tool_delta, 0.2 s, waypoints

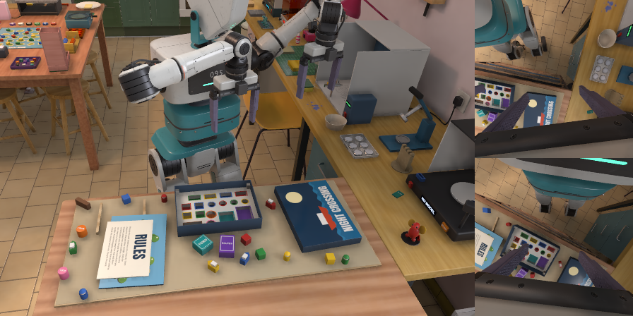R 19 659 1044, 0 100 0, 87 0 50, 128. L 296 596 1171, 0 100 0, 86 0 51, 128. Base. Camera 931, 3 61 79, 100 -5 0

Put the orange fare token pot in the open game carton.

R499451518500500504460 L500499500500500500500 B500500500
